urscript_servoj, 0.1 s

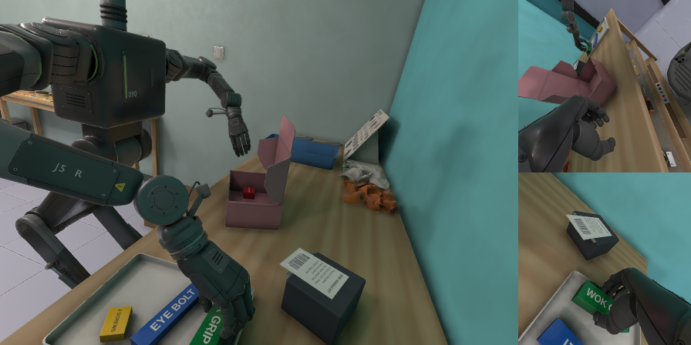R joints 72 70 -95 97 50 -39 51, 498 -399 39, 0 0 -100, 100 -6 0, 33, tips 15 22 124, 21 70 126, 4 70 125, -12 69 122, -27 68 109. L joints 49 91 -73 134 75 -30 -37, 323 275 103, 33 10 -94, -28 96 1, 29, tips 15 -25 124, 21 -69 125, 4 -69 125, -13 -70 121, -27 -72 109. Torso joints 301. Base. Camera 581 -699 423, -15 92 -37, 97 21 12
servoj([1.2594, 1.2258, -1.6621, 1.6885, 0.8643, -0.6772, 0.8954]) # right
rq_move(167) # right
set_thumb([0.015, 0.022, 0.124]) # right
set_index([0.021, 0.070, 0.126]) # right
set_middle([0.004, 0.070, 0.125]) # right
set_ring([-0.012, 0.069, 0.122]) # right
set_little([-0.027, 0.068, 0.109]) # right
servoj([0.8523, 1.5932, -1.2717, 2.3443, 1.3142, -0.5236, -0.6395]) # left
rq_move(177) # left
set_thumb([0.015, -0.025, 0.124]) # left
set_index([0.021, -0.069, 0.125]) # left
set_middle([0.004, -0.069, 0.125]) # left
set_ring([-0.013, -0.070, 0.121]) # left
set_little([-0.027, -0.072, 0.109]) # left
set_torso([0.301])
set_base([0.000, 0.000, 0.0000])

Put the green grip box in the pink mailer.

servoj([1.2725, 1.2326, -1.6569, 1.7013, 0.8781, -0.6936, 0.8849]) # right
rq_move(207) # right
set_thumb([0.015, 0.034, 0.122]) # right
set_index([0.021, 0.063, 0.124]) # right
set_middle([0.004, 0.069, 0.125]) # right
set_ring([-0.013, 0.066, 0.121]) # right
set_little([-0.027, 0.067, 0.109]) # right
set_thumb([0.015, -0.024, 0.124]) # left
set_ring([-0.013, -0.071, 0.121]) # left
set_little([-0.027, -0.072, 0.110]) # left
set_base([0.000, 0.000, -0.0001])
